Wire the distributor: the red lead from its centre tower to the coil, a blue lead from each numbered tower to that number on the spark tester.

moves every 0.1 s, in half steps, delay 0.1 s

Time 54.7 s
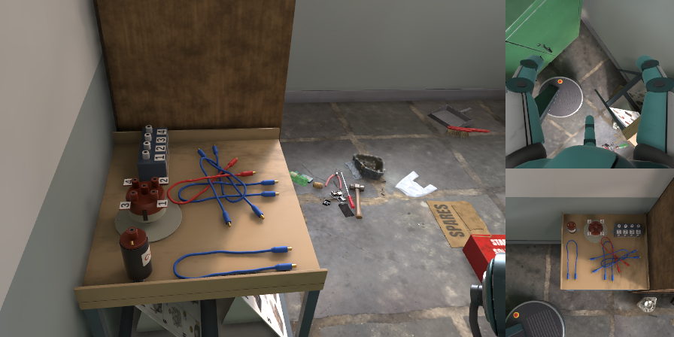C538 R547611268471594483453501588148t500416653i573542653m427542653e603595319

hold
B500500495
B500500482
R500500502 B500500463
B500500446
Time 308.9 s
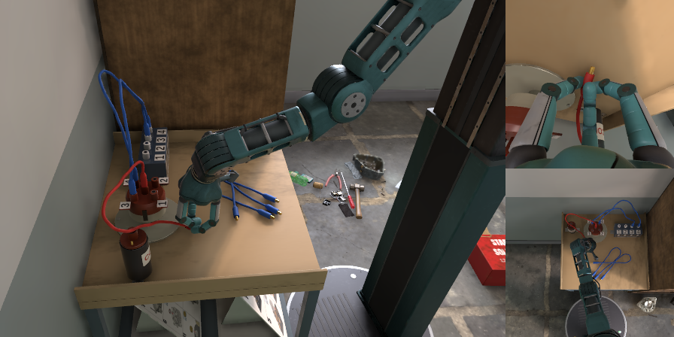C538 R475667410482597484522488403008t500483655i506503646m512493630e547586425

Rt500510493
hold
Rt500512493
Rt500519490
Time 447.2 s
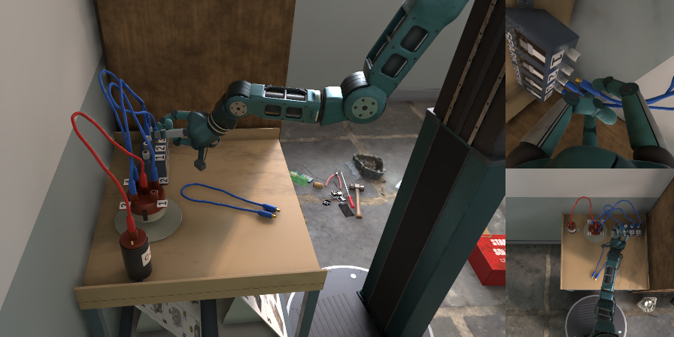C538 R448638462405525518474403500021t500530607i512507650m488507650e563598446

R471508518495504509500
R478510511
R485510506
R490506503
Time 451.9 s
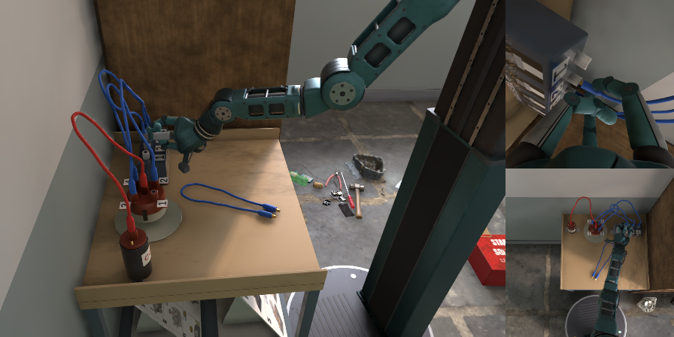C538 R441646467405526520476403508021t500530606i511506650m488507650e552593449

hold
R504520501
R504522501
hold
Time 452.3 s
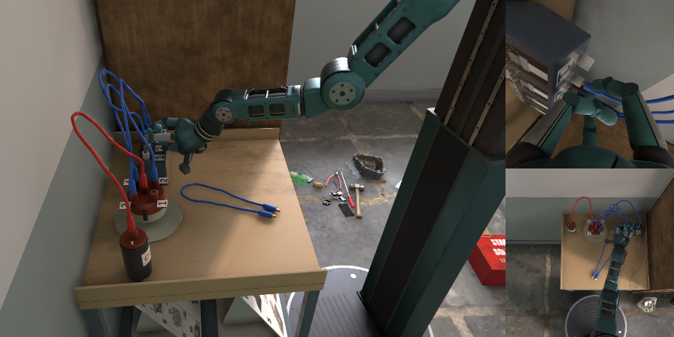C538 R441647467405526520476403509020t500530606i511506649m489507650e552593449

R504524501
hold
R504524503
hold
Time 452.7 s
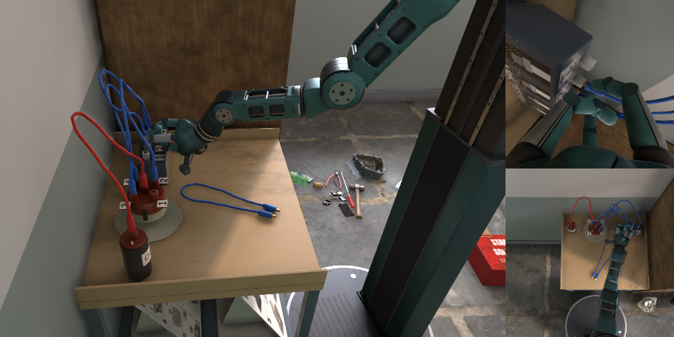C538 R441647467405525520476403508020t500529606i511506649m489506649e552593449

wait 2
R504522503
hold
R505524505
hold
R505526505t500500501
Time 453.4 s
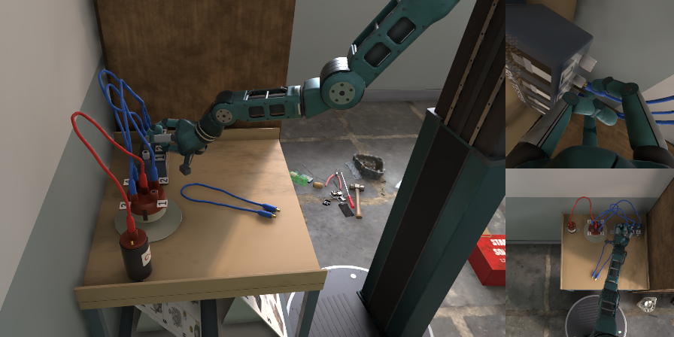C538 R441647468405525520476403508020t500530606i511506649m489506649e552593450

R505526507
hold
R505522505
R505522505
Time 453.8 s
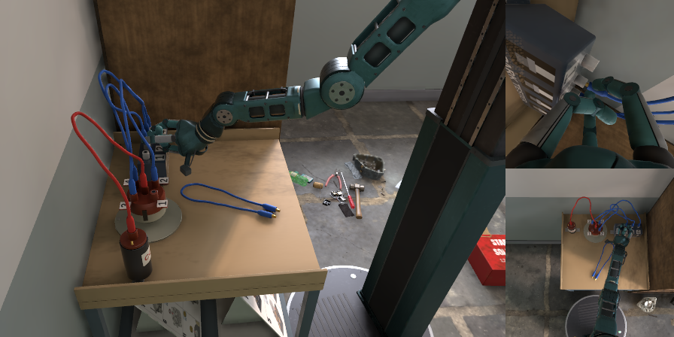C538 R441648468405525520476403508020t500530607i512507649m490506649e552593450

hold
hold
R505516505
R505512505
R503506505
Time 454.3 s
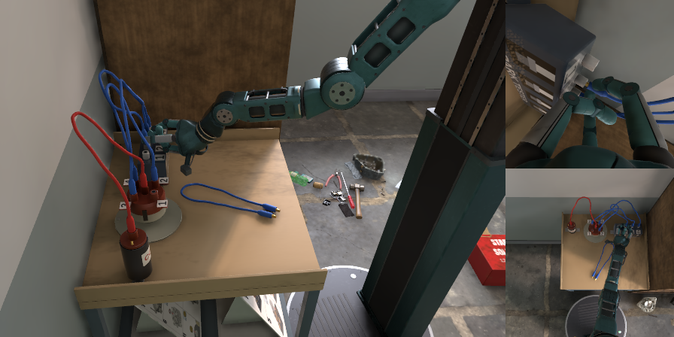C538 R441648468405526520476403509020t500530607i512507650m490506649e552593450

R503502505
R504502503
Rt500500499
hold
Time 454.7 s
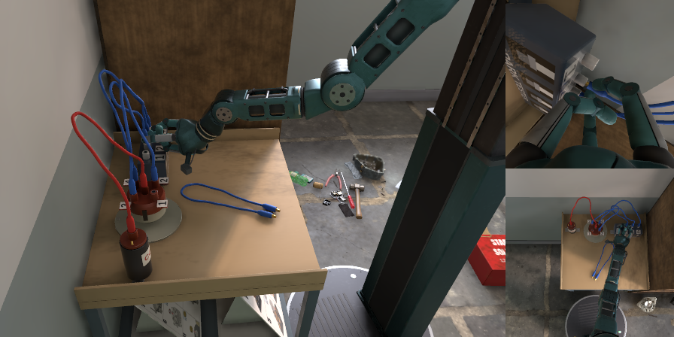C538 R442648468406527520474404509019t500530607i512507650m490506649e553593450

hold
Ri486492492m512493492
Ri510506498m490506498
hold
Rt500500501
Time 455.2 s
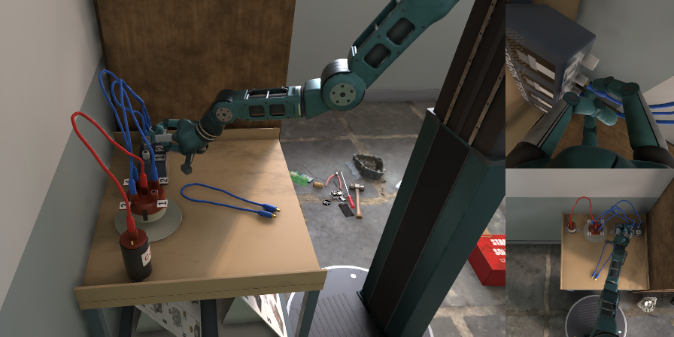C538 R442648468406527520474404509021t500530606i512507649m490506648e553593450

Ri510506498m488507500
Ri509505500m494504501
Ri502501502m498501502
Ri496498504m502499504
